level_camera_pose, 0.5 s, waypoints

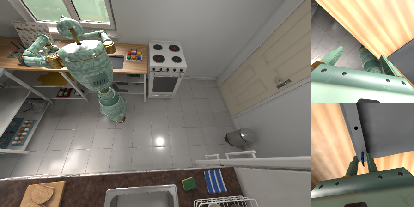R -824 1006 1375, -1 100 0, 3 0 -100, 26. L -1073 894 1084, 0 100 0, 83 0 55, 110. Base. Camera 1081, 8 87 49, 100 -9 0
R294752594499600500503500400026 L232723521500600500583500555110 B500500500

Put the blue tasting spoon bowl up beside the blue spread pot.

R294752594499600500503500400008
